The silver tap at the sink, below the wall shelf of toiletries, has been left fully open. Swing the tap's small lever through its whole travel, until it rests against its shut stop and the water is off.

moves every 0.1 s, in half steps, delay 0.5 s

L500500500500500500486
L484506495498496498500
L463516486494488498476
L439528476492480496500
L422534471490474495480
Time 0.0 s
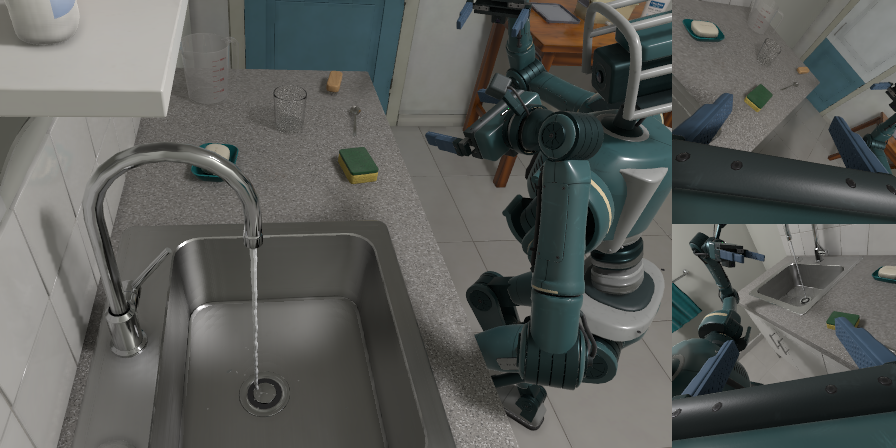C541 R590601535455530416415514550110e646651593 L559604442455538581572462558110e588647360

L410538468488470493500
L402542468486468493481
L400544468486468493500e492484502
L400544470486468493481
L398544470486466493500
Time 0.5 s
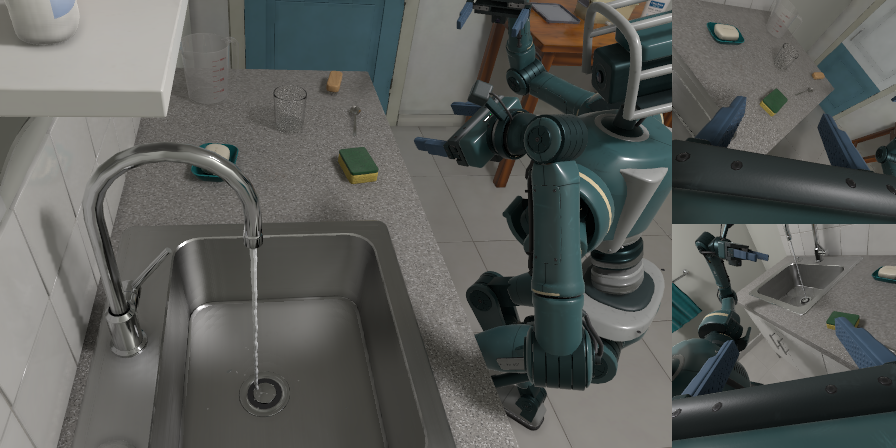C541 R590601535455530416415514550110e646651593 L547609438446543572562463569074e592647359

L400542470486466493481
L402542468486466495500
L402544468486466495482
L404542466486468493500
L406540464486468493482
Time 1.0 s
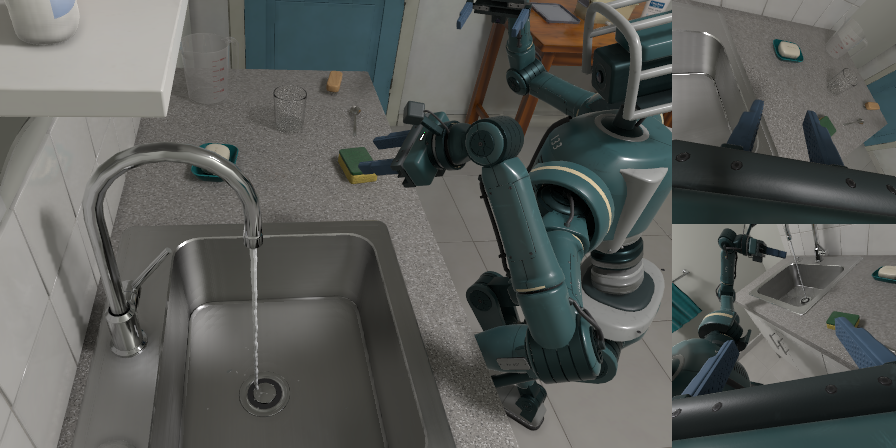C541 R590601535455530416415514550110e646651593 L519620430431555548537470588041e590642359

L406540460486466493500
L407540456486466493500
L409538450486468493500
L413538447486468495500
L421534445486468495500
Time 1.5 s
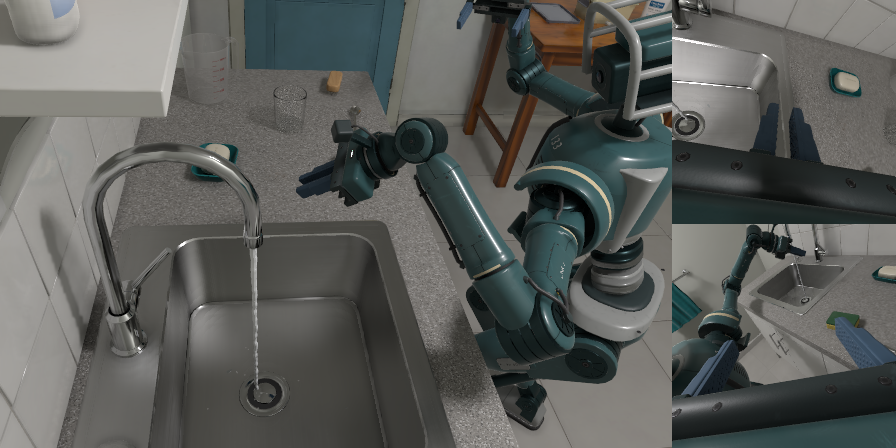C541 R590601535455530416415514550110e646651593 L493632421425564518507480598005e577638365

L427532443488470495500
L441524448490474495500
L457518457492480496500e468510532
L474510474494488498500e481502519
L489502489
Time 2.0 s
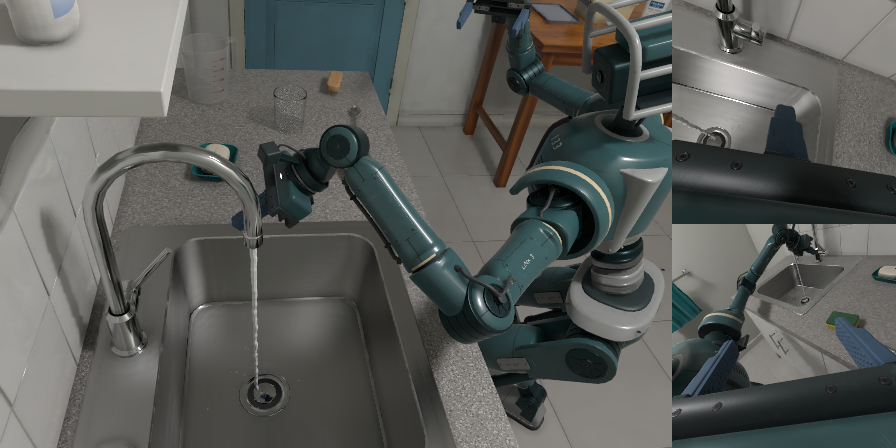C541 R590601535455530416415514551110e646651593 L469642407429569487476493597000e560643376

hold
hold
L498500500
L487504491
L471506482
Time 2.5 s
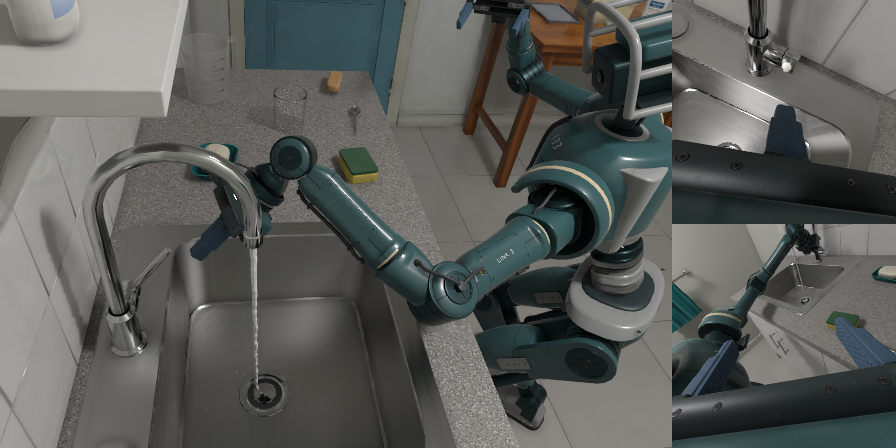C541 R590601535455530416415514550110e646651593 L458646397434570472462500592000e553646384

L457504477
L453502477
L457498485
L460492492
L462488494
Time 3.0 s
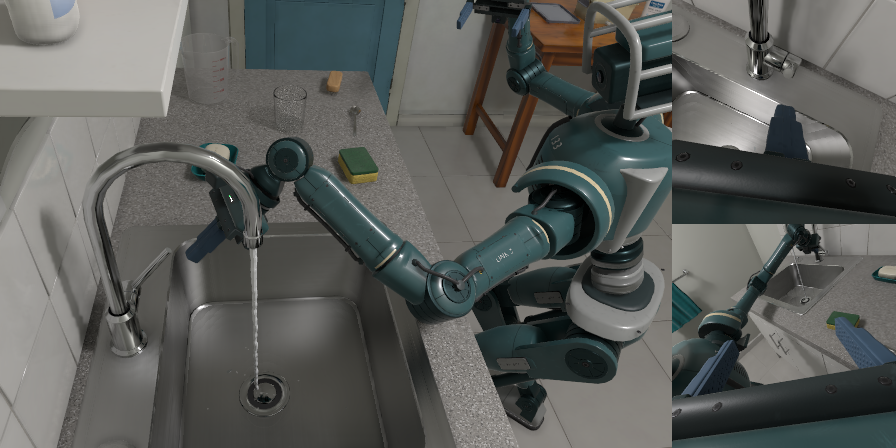C541 R590601535455530416415514550110e646651593 L455647395434570473462500592000e552646385

L460488494
L462490494
L464490494
L468492496
L474494496
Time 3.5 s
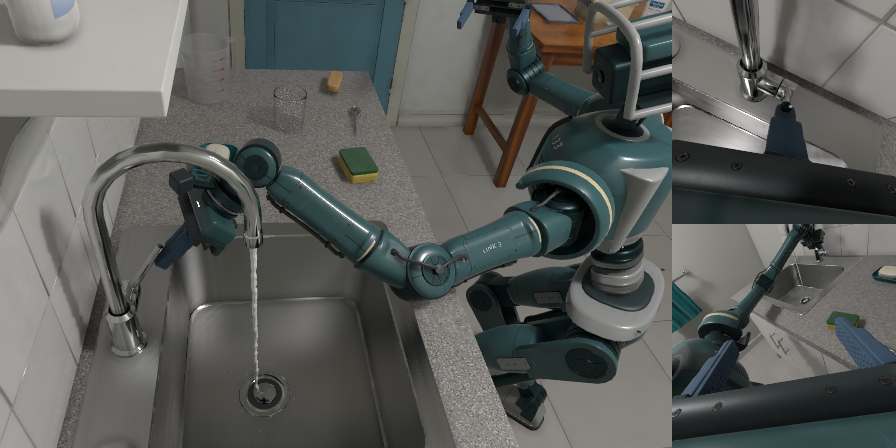C541 R590601535455530416415514550110e646651593 L445645392434570473462500592000e545645396

L480494497
L484494497e497478512
hold
hold
hold
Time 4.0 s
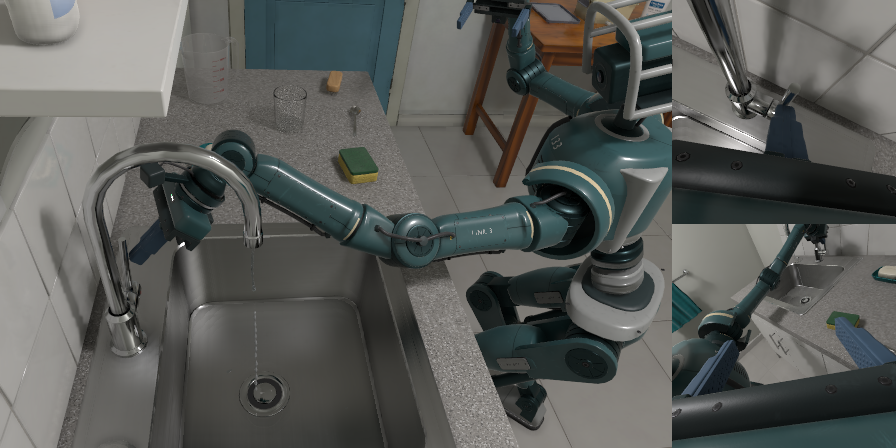C541 R590601535455530416415514550110e646651593 L437643391434570472461500592000e540638406

hold
L500492502
L517488509498502508528
L543490517
L561486524500500502540
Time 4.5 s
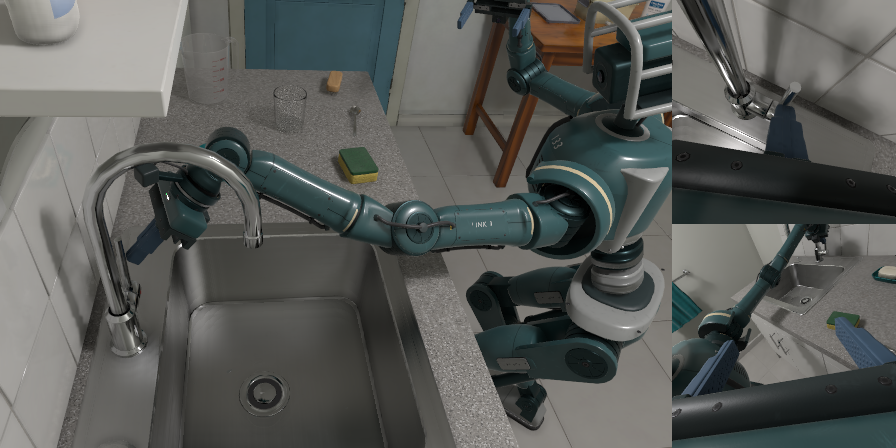C541 R590601535455530416415514550110e646651593 L437643391436572473461500592000e540636408

L570486528500500500540
L574484533500500500540
L574482535500500500540
L574480535502500500540
L566480532502500498540
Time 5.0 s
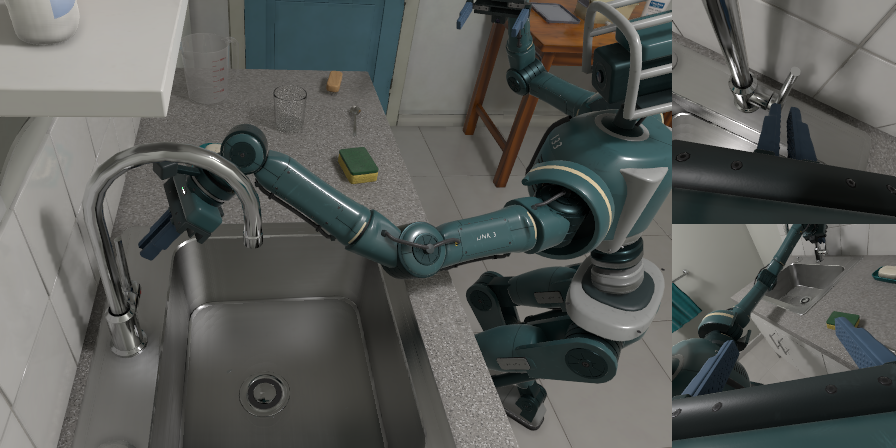C541 R590601535455530416415514550110e646651593 L445640394434569472462500592018e544642397

L558482528500500498540
L545486525500500498540
L535490518500500498538
L519494509
hold
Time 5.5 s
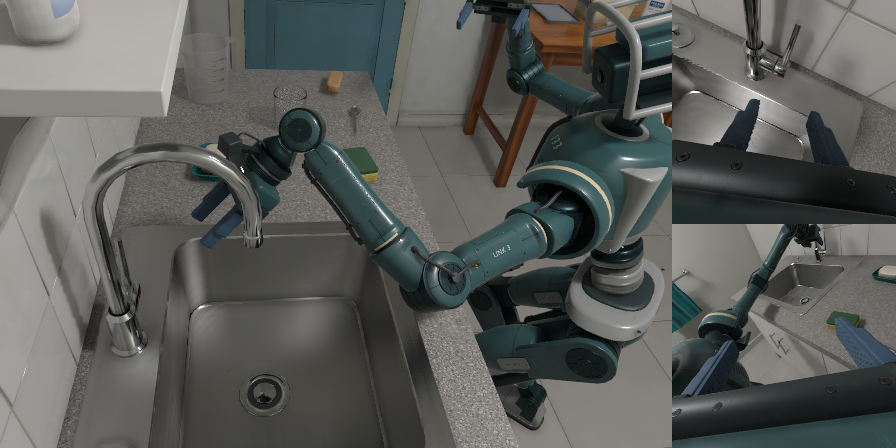C541 R590601535455530416415514550110e646651593 L464636403433569472462500592063e551643386

hold
hold
hold
hold
hold
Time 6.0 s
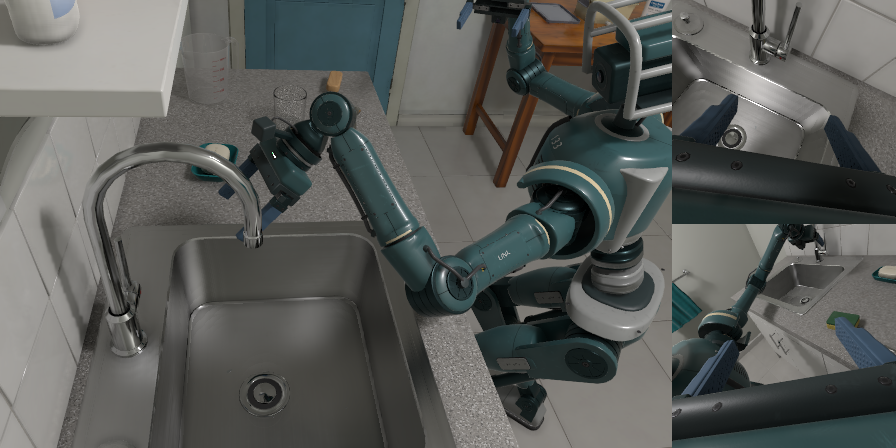C541 R590601535455530416415514550110e646651593 L472633407434569472462501592108e552643384

hold
hold
hold
hold
hold
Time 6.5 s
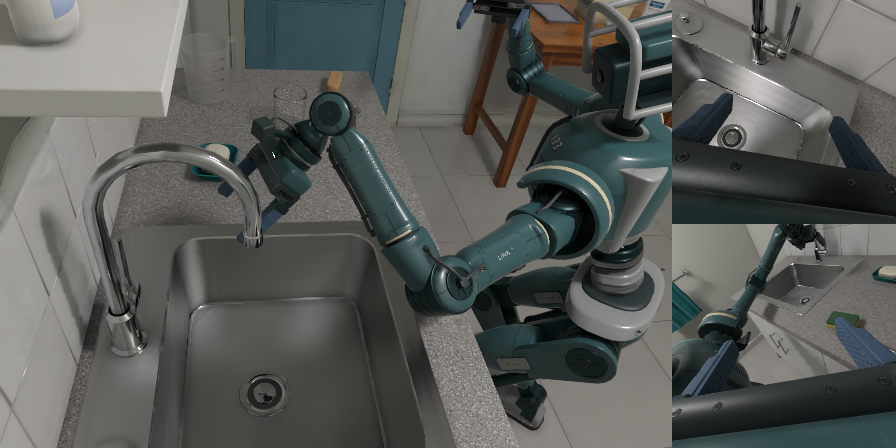C541 R590601535455530416415514550110e646651593 L472633407434570472462501592110e552643384

hold
hold
hold
hold
hold
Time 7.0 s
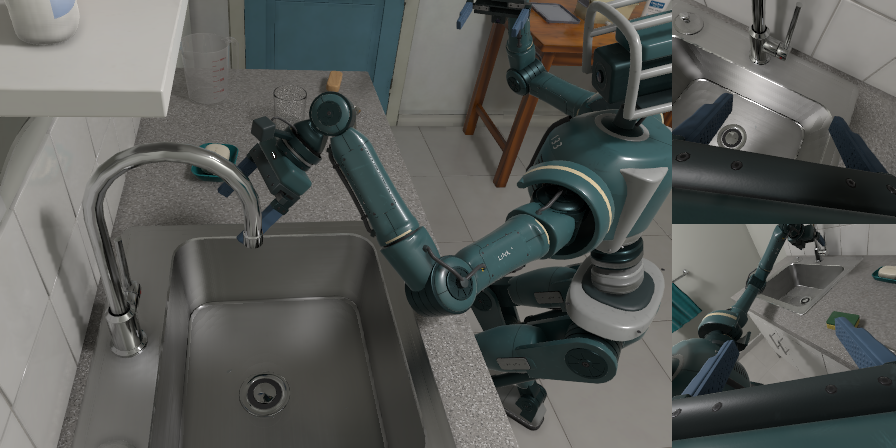C541 R590601535455530416415514550110e646651593 L472633407434570472462501592110e552643384

hold
hold
hold
